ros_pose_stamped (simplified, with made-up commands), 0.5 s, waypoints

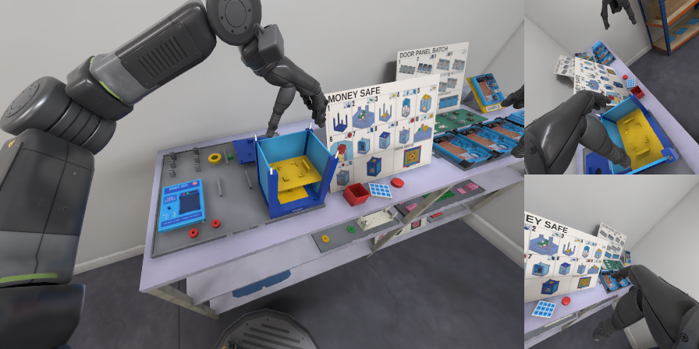R 499 -350 301, 25 -9 -96, 92 -30 27, 96, tips 15 -11 123, 24 105 124, 6 106 125, -10 40 67, -21 39 61. L 501 17 260, 0 -2 -100, -49 87 -2, 96, tips 15 14 123, 21 -107 124, 4 -107 125, -13 -108 121, -27 -102 103. Base. Head 12 38. Camera 155 15 472, 67 16 -73, 20 -98 -3
right_pose: {position: {x: 0.4992, y: -0.3498, z: 0.3007}, orientation: {x: 0.801, y: 0.583, z: 0.076, w: 0.111}}
right_gripper: {position: 0.0960}
right_thumb: {thumb_x: 0.0148, thumb_y: -0.0115, thumb_z: 0.1232}
right_index: {index_x: 0.0236, index_y: 0.1052, index_z: 0.1244}
right_middle: {middle_x: 0.0062, middle_y: 0.1061, middle_z: 0.1253}
right_ring: {ring_x: -0.0101, ring_y: 0.0403, ring_z: 0.0674}
right_little: {little_x: -0.0211, little_y: 0.0388, little_z: 0.0614}
left_pose: {position: {x: 0.5012, y: 0.0167, z: 0.2604}, orientation: {x: 0.252, y: -0.968, z: 0.010, w: 0.004}}
left_gripper: {position: 0.0960}
left_thumb: {thumb_x: 0.0147, thumb_y: 0.0136, thumb_z: 0.1225}
left_index: {index_x: 0.0211, index_y: -0.1066, index_z: 0.1236}
left_middle: {middle_x: 0.0039, middle_y: -0.1070, middle_z: 0.1249}
left_ring: {ring_x: -0.0126, ring_y: -0.1077, ring_z: 0.1209}
left_little: {little_x: -0.0272, little_y: -0.1022, little_z: 0.1033}
base: {forward: 0.0000, left: 0.0000, turn_left: 0.000}
head: {pan: 0.202, tilt: 0.663}

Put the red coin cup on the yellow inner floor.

right_pose: {position: {x: 0.5077, y: -0.2980, z: 0.2349}, orientation: {x: 0.525, y: 0.839, z: 0.069, w: 0.125}}
right_gripper: {position: 0.0906}
right_thumb: {thumb_x: 0.0152, thumb_y: -0.0062, thumb_z: 0.1244}
right_index: {index_x: 0.0236, index_y: 0.1008, index_z: 0.1257}
right_middle: {middle_x: 0.0062, middle_y: 0.1024, middle_z: 0.1255}
right_ring: {ring_x: -0.0101, ring_y: 0.0399, ring_z: 0.0660}
right_little: {little_x: -0.0210, little_y: 0.0385, little_z: 0.0596}
left_pose: {position: {x: 0.5003, y: 0.1485, z: 0.2662}, orientation: {x: 0.506, y: -0.861, z: 0.038, w: -0.044}}
left_thumb: {thumb_x: 0.0148, thumb_y: 0.0142, thumb_z: 0.1222}
left_index: {index_x: 0.0210, index_y: -0.1062, index_z: 0.1240}
left_middle: {middle_x: 0.0040, middle_y: -0.1072, middle_z: 0.1249}
left_ring: {ring_x: -0.0126, ring_y: -0.1079, ring_z: 0.1208}
left_little: {little_x: -0.0280, little_y: -0.1051, little_z: 0.1015}
